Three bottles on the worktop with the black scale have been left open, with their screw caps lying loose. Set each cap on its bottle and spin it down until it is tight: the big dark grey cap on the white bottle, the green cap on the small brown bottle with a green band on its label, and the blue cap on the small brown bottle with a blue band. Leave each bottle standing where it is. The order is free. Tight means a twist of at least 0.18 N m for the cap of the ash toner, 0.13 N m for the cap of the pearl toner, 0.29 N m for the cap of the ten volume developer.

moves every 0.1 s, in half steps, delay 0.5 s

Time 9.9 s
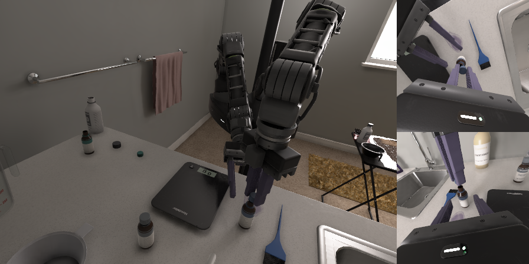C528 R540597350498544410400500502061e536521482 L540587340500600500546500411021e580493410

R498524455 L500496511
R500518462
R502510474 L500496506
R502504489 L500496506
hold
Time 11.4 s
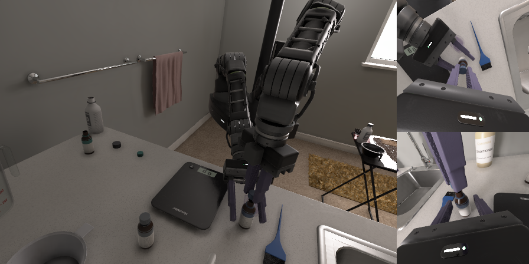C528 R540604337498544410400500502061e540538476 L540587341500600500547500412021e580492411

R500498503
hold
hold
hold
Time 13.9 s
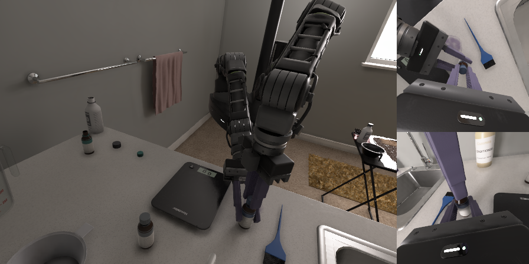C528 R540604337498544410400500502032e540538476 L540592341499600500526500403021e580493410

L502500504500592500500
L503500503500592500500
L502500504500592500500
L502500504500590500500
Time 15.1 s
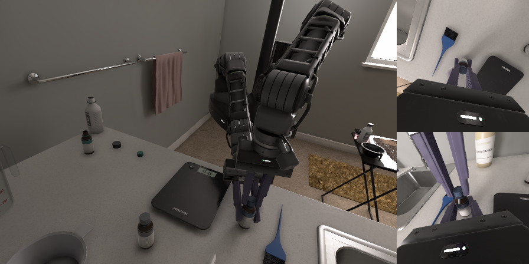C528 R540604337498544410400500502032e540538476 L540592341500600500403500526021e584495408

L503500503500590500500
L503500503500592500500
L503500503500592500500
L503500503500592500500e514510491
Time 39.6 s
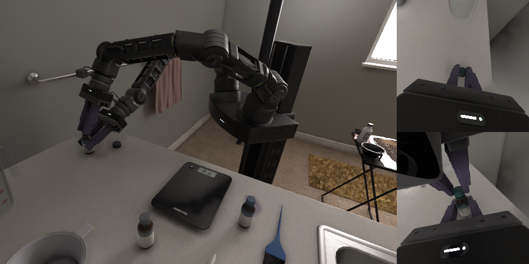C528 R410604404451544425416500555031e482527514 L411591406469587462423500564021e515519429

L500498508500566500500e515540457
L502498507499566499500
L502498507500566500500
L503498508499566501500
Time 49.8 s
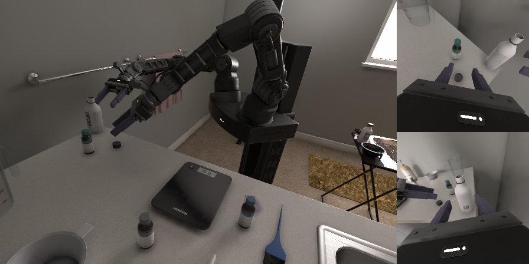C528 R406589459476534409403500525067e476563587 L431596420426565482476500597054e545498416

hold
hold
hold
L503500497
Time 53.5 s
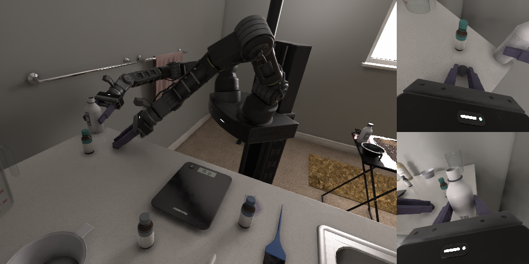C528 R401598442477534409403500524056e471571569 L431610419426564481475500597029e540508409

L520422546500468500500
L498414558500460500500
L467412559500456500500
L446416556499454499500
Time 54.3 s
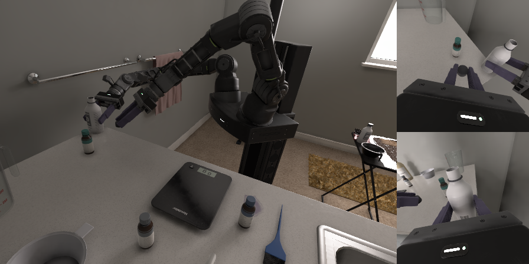C528 R402598442477534409403500524056e471571569 L432589429432564463452499588029e541498420

L433468520499484504500e451542588
L454486515e466536561
L472500512e480526536
L489502503500500503500
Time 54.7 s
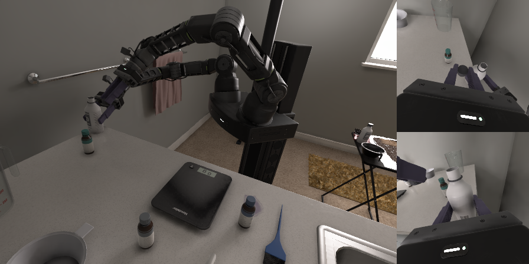C528 R402598442477534409403500524056e471571569 L416574440448565445428501569029e524503434

hold
L501496496
hold
hold
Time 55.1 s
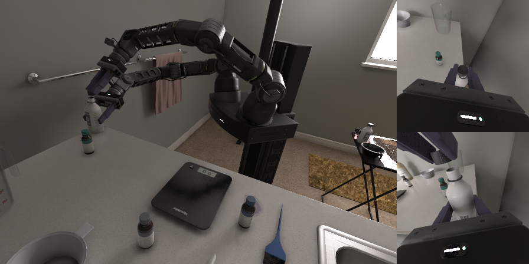C528 R401598442477534409403500524056e471571569 L403569445454565439421501561029e513512453

hold
hold
hold
hold
L504498498
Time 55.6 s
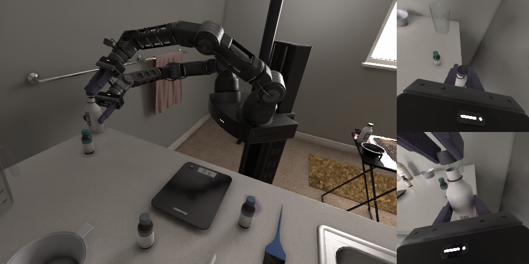C528 R401598442477534409403500524056e471571570 L402570445453564439421500561029e512514455

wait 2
L504508498
L506516497
L504514498
L503508500
L501502499
L501500496
L501500496500500500500
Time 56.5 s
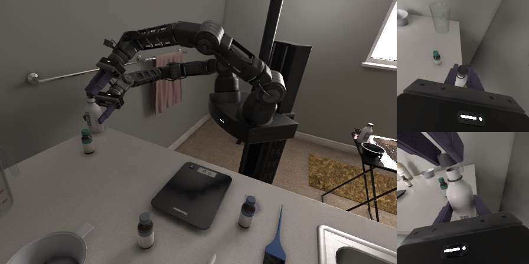C528 R401598442477534409403500524056e471571570 L402571445453564439421500561029e512514455

L501500496
L503502500
hold
L504500501
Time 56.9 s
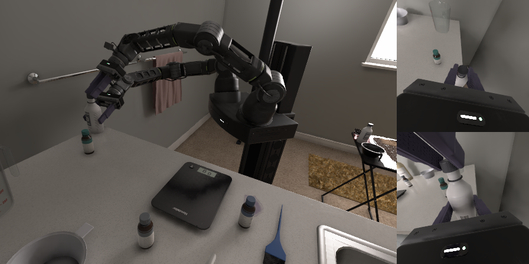C528 R401598442477534409403500524056e471571569 L402573445453564439421500561029e512514455

hold
hold
L503502500
L504508498
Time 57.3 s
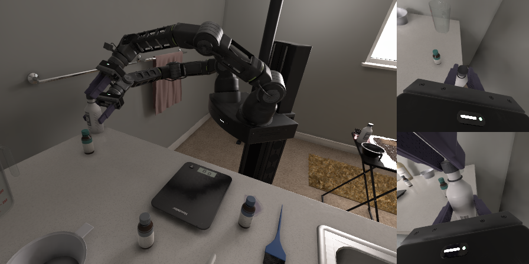C528 R401598442477534409403500524056e471571569 L402573444453564439421500561029e512515455

L504508498
L503504500500502500500
L503502500500510500500
L503500500500522500500
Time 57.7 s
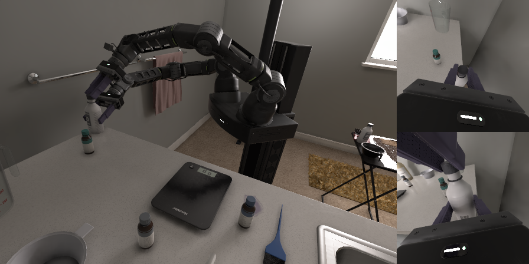C528 R402598442477534409403500524056e471571570 L402574445453564439421500561029e512515455

L501500499500542500500
L501502499501556499500
L504502498501562499500
L504502498500564500500
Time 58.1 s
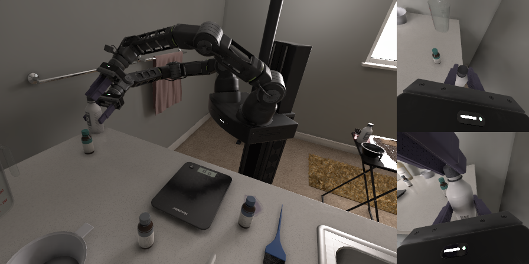C528 R402598442477534409403500524056e471571570 L402575445452564440422500562029e511515455

L504502501500566500500
L504504501500566497500e535504424
L504504501500560497500
L504504501500552500500e515546416
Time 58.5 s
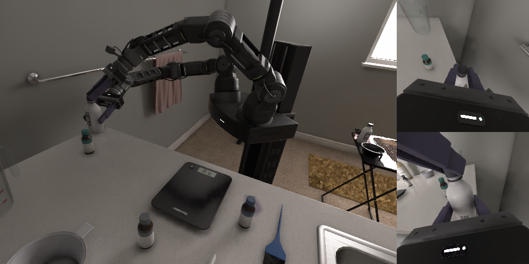C528 R401598442477534409403499524056e471571569 L401575445435564460448500585029e519506444

L503504503500550500500
L503504503500552497500
R500498500497500500500 L503504503501554499500
L503502500500558500500
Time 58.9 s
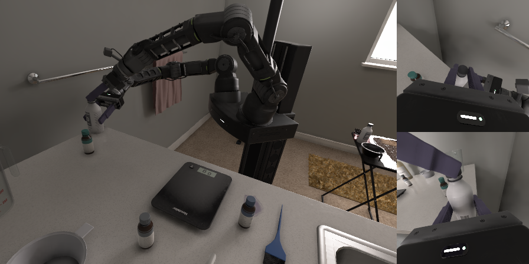C528 R402598442477535409403499524056e471570569 L402575445423564496495500600029e530501428

L503502500500560500500
L504502501501548501500
L506502503501532501500
L506502503500516500500
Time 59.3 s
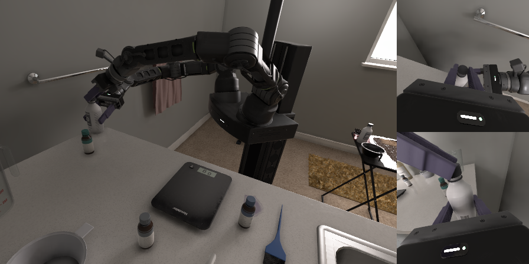C528 R402598442477535409403500524056e470570569 L402575446428565526534500594029e532515409

hold
hold
hold
L503502500501500499513
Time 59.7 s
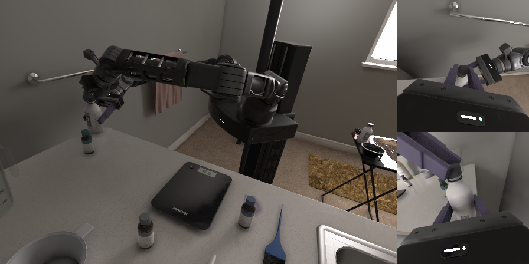C528 R402598441477535409403500524056e470570569 L402575445443564552567500574029e526536403

hold
L503500500501490499500
L500498500501476499500
L499494499500454500500
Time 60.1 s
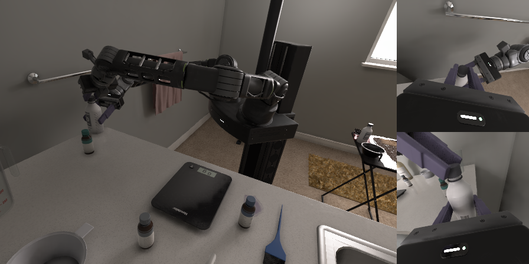C528 R402598441477534409403499524056e471571569 L402575446445564554570501571029e524538405

L500496500499438499500e536404511
L504500501500440500500
L503500500501446501500
R501498501 L503498497500446500500
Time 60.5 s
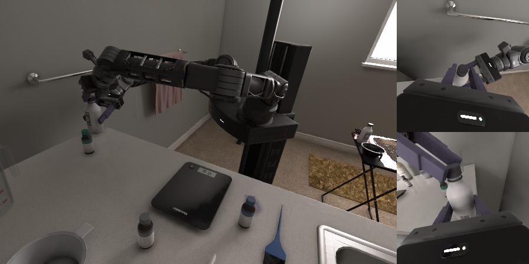C528 R401598442477534409403500524056e471571569 L402576446442564551566500575041e525538404

L503496497500446500500
L501496496500444500500
L503496494501442499500e475482572
L503496494500436500500
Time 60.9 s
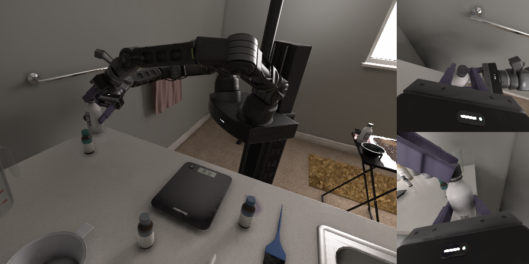C528 R402598442477534409403500524056e471571569 L402576446427564522530501595042e532519407

L501500493500424500500
R503498500 L501500499500420500500
L506500500499422499500
L508502500499438499500
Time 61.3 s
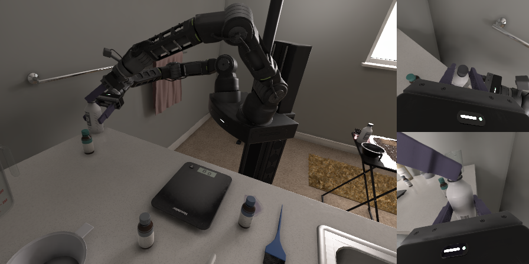C528 R401598442478534409403500524056e471571569 L401575445424564492490500599042e530501428

L508504500499458499500
L507502498500478500500
L506502500500492500500
hold
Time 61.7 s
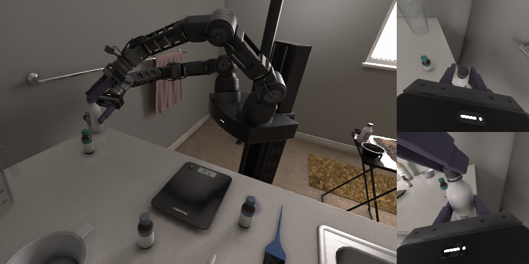C528 R401598442477534409403500524056e471571569 L401575444439564453439499579042e520505444

hold
L503498500500500500460
hold
hold
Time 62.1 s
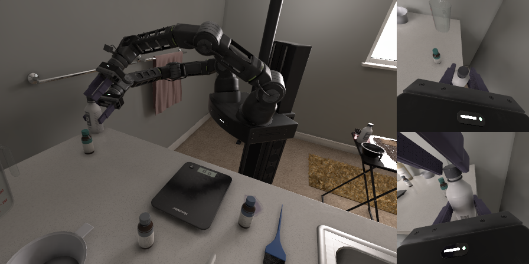C528 R401598442477534409403500524056e471571569 L402575444454564439420500560042e511515456

L503498497500502500500
L503498497500512500500
L503498497500522500500
L503498497500540500500
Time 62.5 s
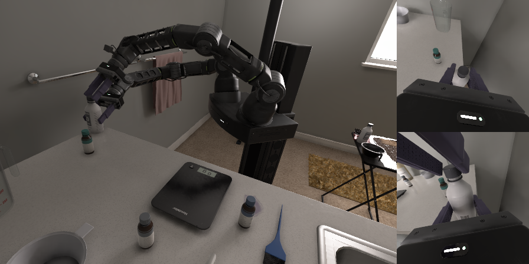C528 R401598442477534409403500524056e471571569 L402575444454564438420500560042e511515457

L501498499500556500500e549450426
L501500499500564500500
L503500500500566500500
L503500500500566500500
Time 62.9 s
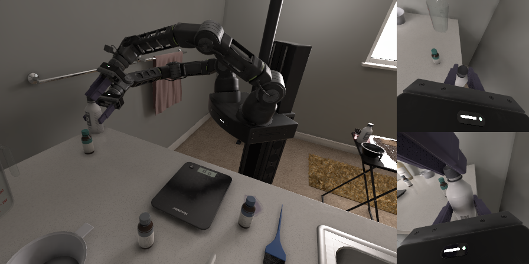C528 R402598442478534409403500524056e471571569 L402575445450564441424500565029e512514455

L504502501499566499500
L503502503499560499500e524522424
L503502503500552500500
L503502503500550500500
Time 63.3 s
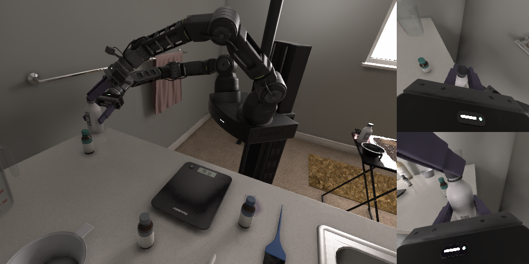C528 R401598442478535409403499524056e471570569 L401575445430564468458500591029e522503441

L503502503500552500500
L503502503500554500500
L501500501500558500500
L503498500501560501500
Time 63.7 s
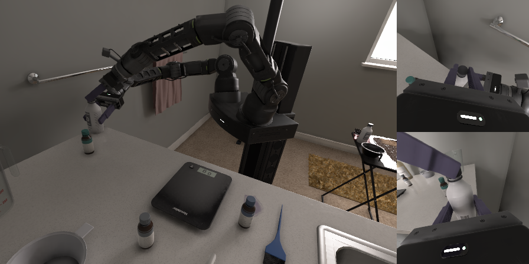C528 R402598442478535409403500524056e471570569 L401575445423564503504500600029e531502425

L504498501501548501500
L504498501501532501500
L503500503500516500500
L504500501500506500500
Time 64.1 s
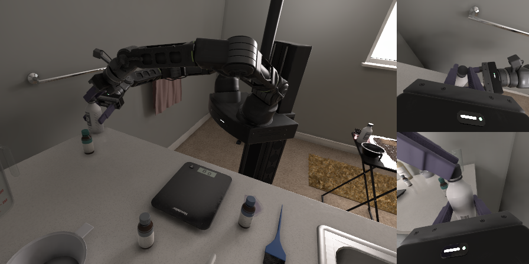C528 R402598442477535409403500524056e471570569 L401575446431565533544501590029e531520406

hold
hold
L503500500501498499513
L501500499501496499500
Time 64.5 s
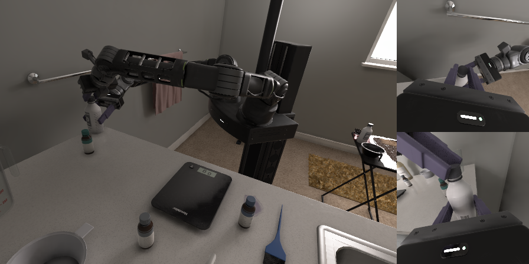C528 R402598441477535409403500524056e471570569 L402575446445564554570500571029e524537405

L501498499500488500500
L501498499500476500500e523482484
L501498499500456500500
L501498501500440500500
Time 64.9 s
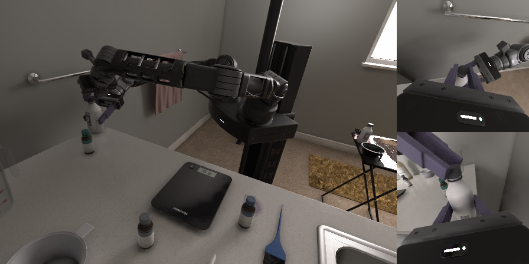C528 R402598441477535409403500524056e471570569 L402575446446564554571501571029e523538405

L504500501500438500500
L503500500500444500500
L503498497500448500500
L503496497501448501500e490428597
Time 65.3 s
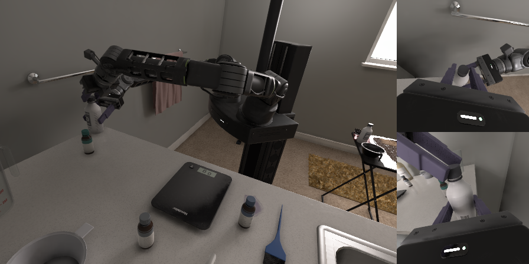C528 R401598442477534409403500524056e471571569 L401576445439565546560500580042e526536403

L503496494501446501500
L503498494501444499500
L503498494499438499500
L501500493499426499500
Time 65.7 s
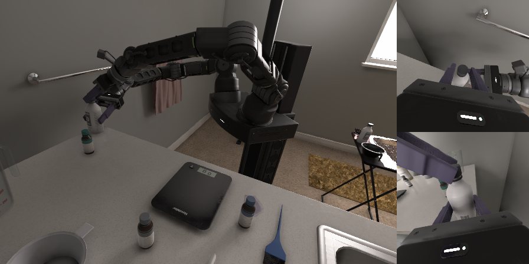C528 R402598442477534409403500524056e471571569 L401576446425564515520501598042e532512412

L501500496500418500500
L506502497500418500500
L508502500500432500500
L510504501499452499500
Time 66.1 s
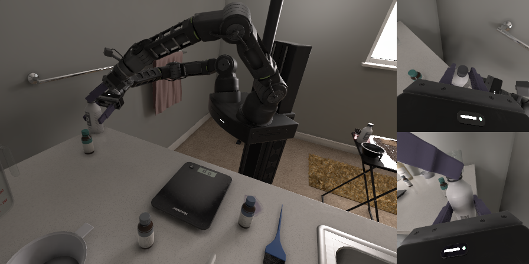C528 R402598442477534409403500524056e471571569 L401575445425564485480500598042e529500431

L508504500499472499500
L506502500500488500500
hold
hold
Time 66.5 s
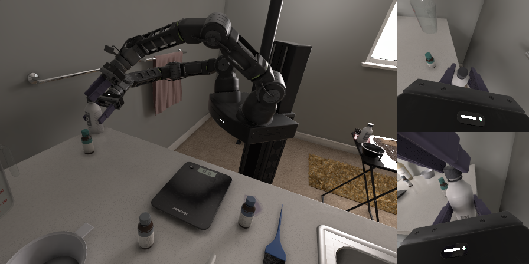C528 R401598442477534409403500524056e471571569 L401575444445564446429499571042e517507450

hold
hold
L503500500
hold
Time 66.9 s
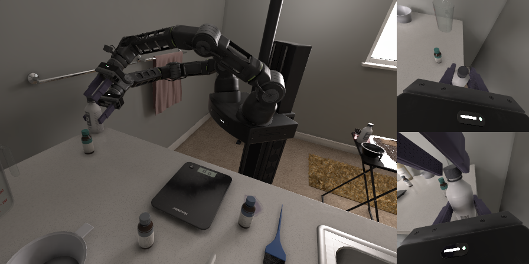C528 R401598442477534409403500524056e471571569 L402575444456564437418500557042e510516459

hold
L504500498500500500460
hold
hold
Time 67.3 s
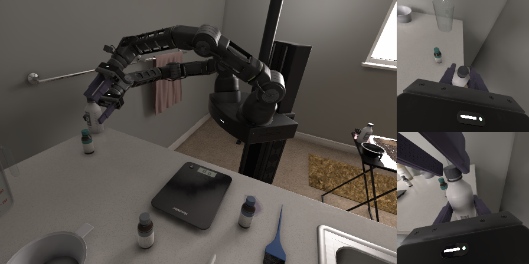C528 R401598442477534409403500524056e471571569 L402575444456564437418500557042e510516459

L501496499500502500500
L501498499500512500500
L503498497500524500500
L503498497500540500500
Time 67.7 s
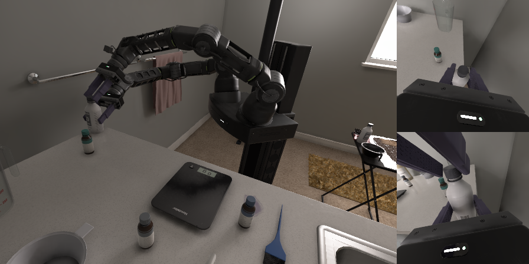C528 R401598442477534409403500524056e471571569 L402576444456564437418500557042e510517459

L501498499500556500500
L501498499500566500500e555452420
L503500500500568500500
L504500501500566500500
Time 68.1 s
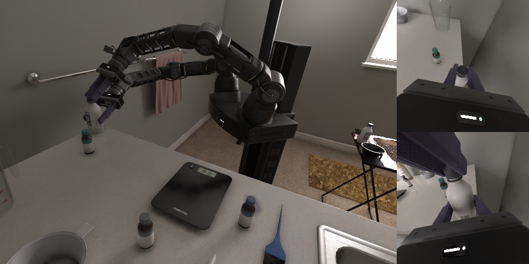C528 R401598442477534409403500524056e471571569 L402576445452564440422500562029e511515458

L503502503499566499500
L503502503499560499500e524518424
L503502503500552500500
L503502503500550500500
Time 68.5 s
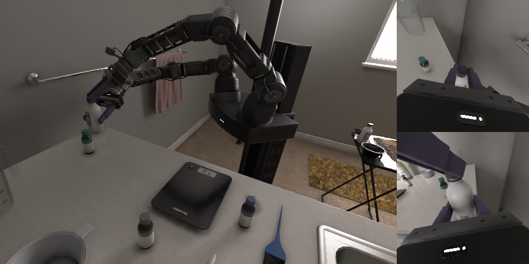C528 R401598442478535409403499524056e471570569 L401576445431564466456500590029e522503443

L502502504499552499500
L503500503500554500500
L503500503500560500500
L504498501500564500500
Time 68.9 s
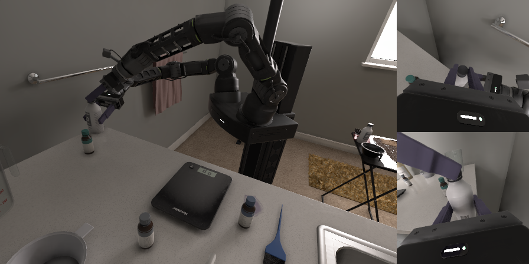C528 R402598442477535409403499524056e471570569 L401576445423564501502500600029e530501427

L504498501501556501500
L503498503503540503500
L503500506501524501500
hold
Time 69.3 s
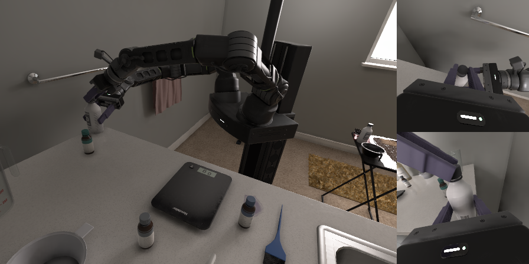C528 R401598442476535409403500525056e470570570 L401576446430565530539501592029e532518408

hold
hold
R506498500499496501526 L501500501500504500526
hold
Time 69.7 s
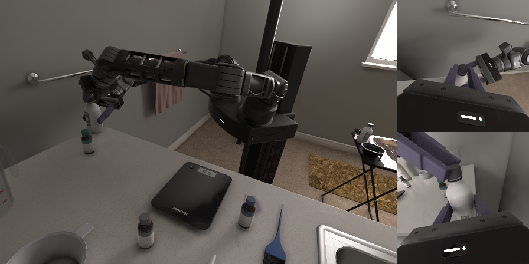C528 R401598442476535409403501526056e470570570 L402576445444564553568500573029e525537404

hold
hold
hold
hold
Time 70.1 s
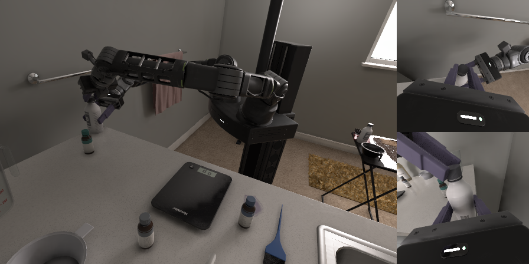C528 R401598442476534409403500526056e471570570 L402576446445564553570500572029e524538405

hold
hold
L503496500
R505492513 L506484500
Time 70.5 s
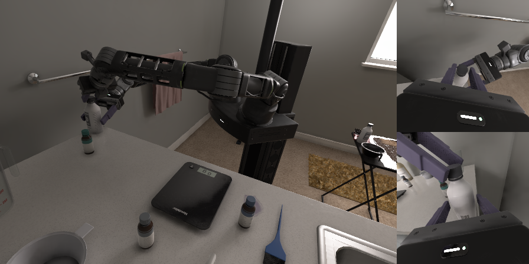C528 R401598442477534409403500524081e471571570 L402576446446564554571500571042e523538405

R510486531 L507466501
R515480549 L531448504e521478486
R518474560 L563440506
R528460561 L585440508
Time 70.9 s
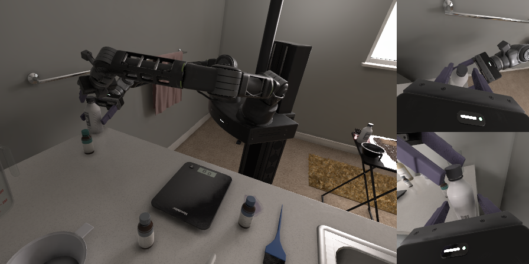C528 R401598442477533409403500524082e471571570 L402576446446564554571500571055e523538406

R540448556e522470561 L594442510
R553436549e525456561 L584456509
R560428542e528448558 L560470506
R552438532e526456546 L531484504
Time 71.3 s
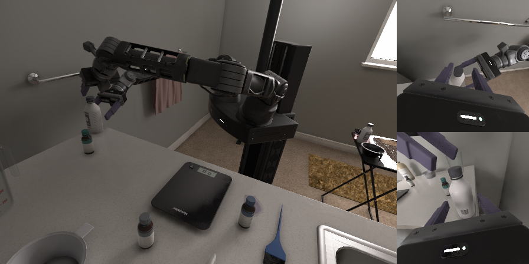C528 R403595450477533409403500524082e472570576 L406568446446564554571500571055e526535404

R538456521 L511494502
R522476512
hold
hold
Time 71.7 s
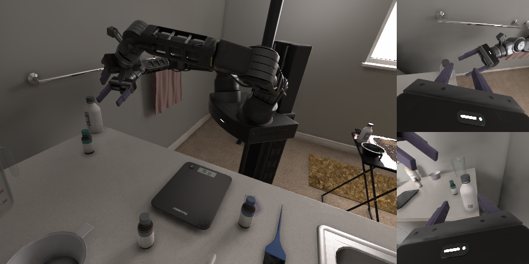C528 R413583462477533409403500524082e478562591 L424557448445564554570500571055e543524396

hold
hold
hold
L503496503
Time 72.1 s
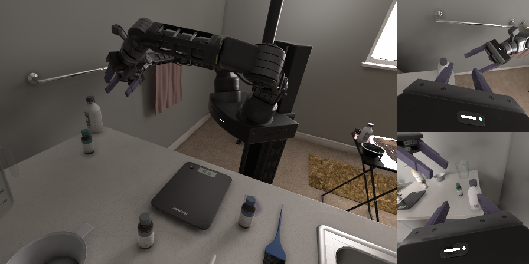C528 R420575466477534409403500524082e483554598 L427556448446564554571500571055e546522395

hold
hold
hold
hold
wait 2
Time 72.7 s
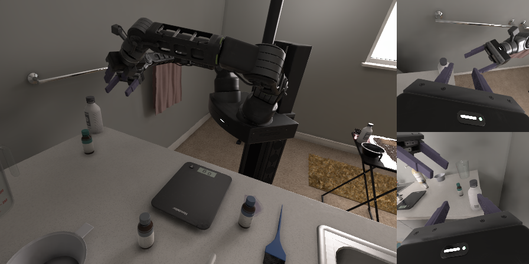C528 R420575466477533408403500524082e483554598 L427556448446564554571500571055e546522395

hold
hold
hold
hold
